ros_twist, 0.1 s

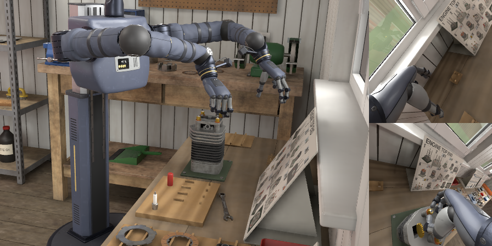R 521 59 174, 0 -1 -100, 95 -30 1, 10, tips 17 29 106, 17 65 108, 6 43 74, -10 40 66, -21 40 59. L 555 331 208, -1 0 -100, -100 4 1, 94, tips 15 8 124, 24 -101 125, 6 -101 125, -10 -41 66, -21 -39 60. Base. Camera 1395 -1182 608, -61 74 -29, 76 65 4

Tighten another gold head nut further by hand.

right_twist: {linear: {x: -0.004, y: 0.000, z: -0.007}, angular: {x: 0.08, y: 0.01, z: 0.68}}
right_gripper: {position: 0.010}
right_thumb: {thumb_x: 0.000, thumb_y: 0.000, thumb_z: 0.000}
right_index: {index_x: 0.000, index_y: 0.000, index_z: 0.000}
right_middle: {middle_x: 0.000, middle_y: 0.000, middle_z: 0.000}
right_ring: {ring_x: 0.000, ring_y: 0.000, ring_z: 0.000}
right_little: {little_x: 0.000, little_y: 0.000, little_z: 0.000}
left_twist: {linear: {x: 0.000, y: 0.000, z: 0.000}, angular: {x: 0.00, y: 0.00, z: 0.00}}
left_gripper: {position: 0.094}
left_thumb: {thumb_x: 0.000, thumb_y: 0.000, thumb_z: 0.000}
left_index: {index_x: 0.000, index_y: 0.000, index_z: 0.000}
left_middle: {middle_x: 0.000, middle_y: 0.000, middle_z: 0.000}
left_ring: {ring_x: 0.000, ring_y: 0.000, ring_z: 0.000}
left_little: {little_x: 0.000, little_y: 0.000, little_z: 0.000}
cmd_vel: {linear: {x: 0.000, y: 0.000}, angular: {z: 0.00}}
